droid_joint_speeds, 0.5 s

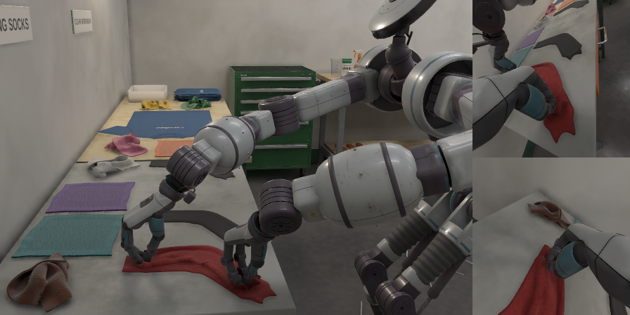R joints 108 -19 -86 33 45 -64 61, 918 328 824, -1 0 -100, 100 1 -1, 0, tips 23 54 150, 29 72 154, 6 67 152. L joints -49 105 59 96 122 -42 -53, 683 452 824, -1 0 -100, -58 81 0, 0, tips 21 -56 150, 29 -67 154, 6 -65 153. Torso joints 391. Base. Camera 817 1332 1394, -12 -95 -30, -99 12 1

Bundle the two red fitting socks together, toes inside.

[0.00, -0.04, 0.01, -0.10, 0.01, 0.04, -0.05, 1.00, -0.005, -0.038, 0.014, 0.001, 0.024, 0.009, 0.000, 0.012, 0.005, 0.00, -0.01, 0.00, 0.00, 0.00, -0.01, -0.01, 0.94, -0.007, 0.053, 0.019, 0.001, -0.034, 0.013, -0.002, -0.018, 0.007, 0.000, 0.000, 0.000, 0.000]
